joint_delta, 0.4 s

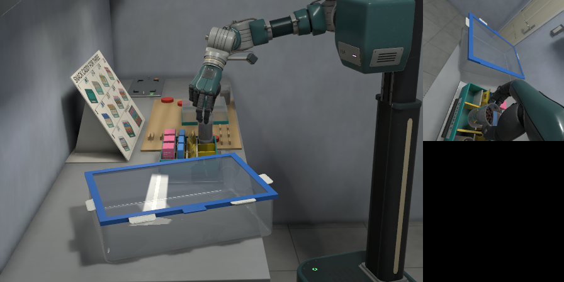R joints 77 18 -77 87 62 -63 8, 600 111 159, 14 -10 -99, 53 85 -1, 37, tips 15 18 124, 24 70 126, 6 70 125, -10 42 56, -22 42 51. Torso joints 684. Base. Camera 1014 1654 644, -25 -91 -33, -96 27 -2

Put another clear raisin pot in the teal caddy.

R487501495501485513503485t500513498i499494499m500494498r500499501l500500500 B500500500
